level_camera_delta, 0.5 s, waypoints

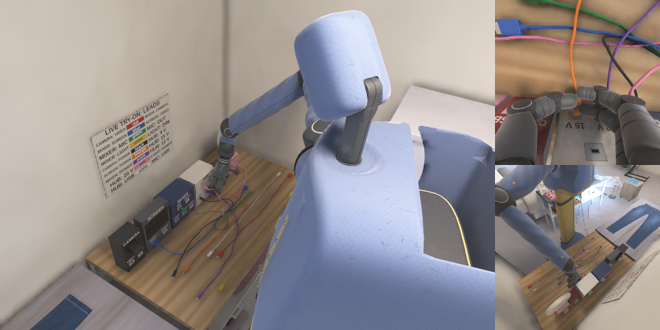R -91 1198 1339, -14 99 0, -42 -6 -91, 0, tips 0 -11 159, 15 7 159, -15 12 161. Base. Camera 1234, 3 61 79, 100 -4 0

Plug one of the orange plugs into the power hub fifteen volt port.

R488499507500500500500t500522483i500484489m500477487 B500500500
